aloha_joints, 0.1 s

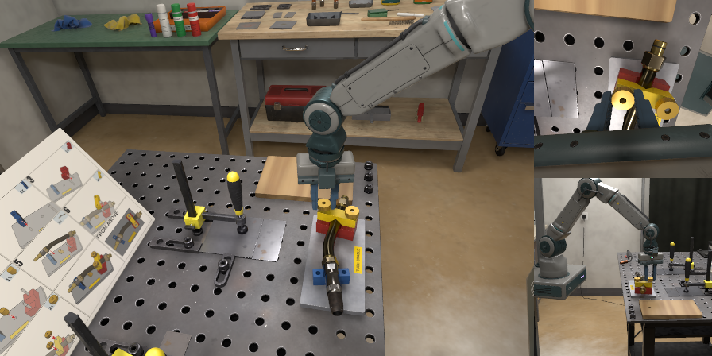R joints 16 33 13 99 -9 49 -114, 582 -58 91, 1 0 -100, -90 -43 0, 28. Torso joints 513. Base. Camera 391 491 626, 40 -67 -62, -89 -46 -8
[0.279, 0.572, 0.227, 1.724, -0.165, 0.857, -1.996, 0.25, 0.513, 0.000, 0.000, 0.000]

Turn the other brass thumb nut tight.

[0.197, 0.562, 0.115, 1.728, -0.081, 0.845, -1.584, 0.16, 0.513, 0.000, 0.000, 0.000]
